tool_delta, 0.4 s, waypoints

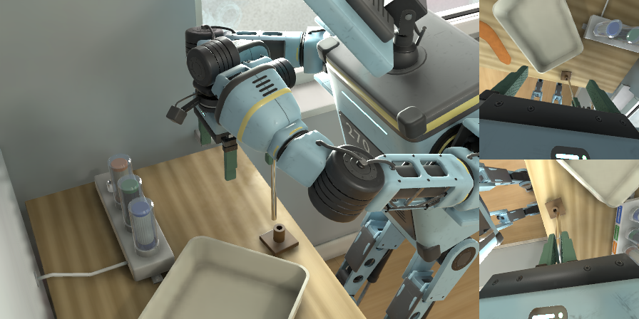R 65 929 1141, 1 100 -4, -90 -1 -43, 12. L -53 775 959, 0 100 0, -42 0 91, 110. Base. Camera 1201, -1 63 77, 100 1 0

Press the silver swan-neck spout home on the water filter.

R408592441498498549489 L500500500 B500500500
